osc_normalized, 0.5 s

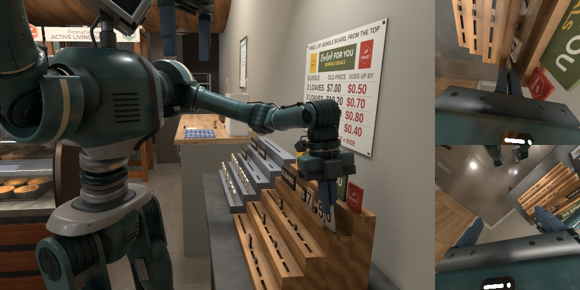R 301 -81 1343, 0 0 -100, 0 100 0, 110. L 552 91 1016, 16 -3 -99, 86 50 12, 5. Base. Camera 571 -542 1288, -41 89 -22, 91 42 0

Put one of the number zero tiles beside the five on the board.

[0.000, 0.000, 0.000, 0.000, 0.000, 0.000, -1.00, 0.051, -0.008, -0.037, 0.043, 0.172, 0.006, 1.00, 0.000, 0.000, 0.000]
